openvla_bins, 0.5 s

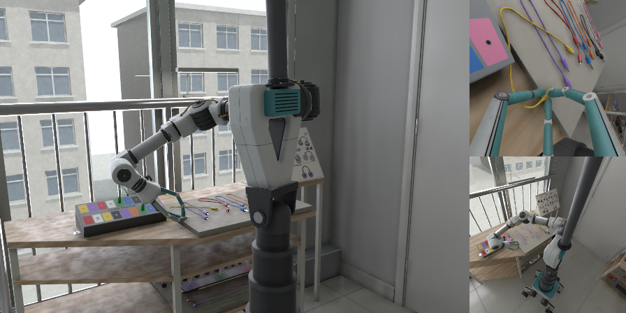R -201 226 1486, 62 60 51, 75 -27 -61, 8, tips 0 -11 200, 6 4 198, -11 7 199. Base. Camera 533, -1 -98 -18

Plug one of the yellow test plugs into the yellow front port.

127 135 129 128 128 127 0 128 129 128 128 128 128 128 128 128 128 128 128
